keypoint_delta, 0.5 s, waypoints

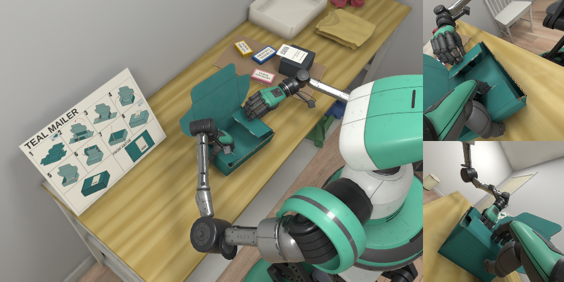R 175 1077 891, -60 77 -21, -59 -60 -54, 46, tips 15 16 124, 21 79 125, 4 77 125, -12 78 121, -28 80 109. L 45 1125 746, -13 98 -13, -74 -19 -65, 61, tips 15 -8 124, 21 -85 125, 4 -83 125, -13 -80 121, -27 -87 109. Base. Camera 1149, 1 81 59, 100 -1 0

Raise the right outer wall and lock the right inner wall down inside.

R497504499499498501503505506t500501500i500501500m500498500r500498500l500498500 L500510500499497500491499494t501498500i499499500m500500500r500500500l501500500 B500500500
